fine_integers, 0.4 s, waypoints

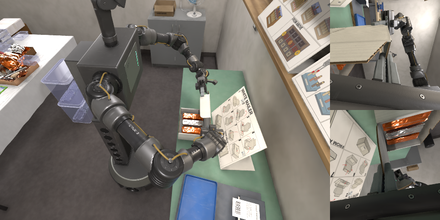R 557 -136 179, 0 81 -59, -100 1 0, 2. L 518 78 218, -1 -100 0, -27 1 96, 2. Base. Camera 399 -720 978, -10 65 -75, 99 12 -2
55672,-13562,17947,-16468,16609,8424,201,51763,7764,21827,15556,-2225,2109,171,0,0,0

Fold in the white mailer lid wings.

55689,-13612,17971,-16484,16520,8480,22,53206,7778,19826,14620,-6888,6860,0,-2,0,9
